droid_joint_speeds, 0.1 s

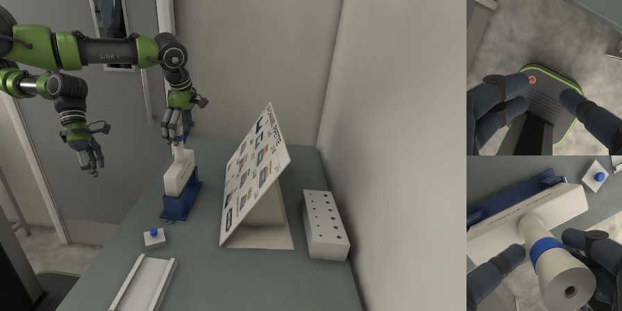R joints -35 49 39 15 -69 141, 612 161 214, -9 -27 -96, -30 -91 28, 31, tips 0 -25 145, 12 23 146, -12 24 147. L joints -18 -21 116 24 -67 122, 365 110 120, 11 12 -99, 37 -93 -8, 26, tips 0 22 145, 12 -21 147, -12 -21 147. Torso joints 826. Base. Camera 862 -497 533, -12 87 -47, 99 14 2

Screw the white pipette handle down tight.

[0.00, 0.02, -0.02, 0.33, -0.79, -2.04, 0.74, 0.000, 0.000, 0.000, 0.000, 0.000, 0.000, 0.000, 0.000, 0.000, 0.00, 0.00, 0.00, 0.00, 0.00, 0.00, 0.79, 0.000, 0.000, 0.000, 0.000, 0.000, 0.000, 0.000, 0.000, 0.000, 0.000, 0.000, 0.000, 0.00]
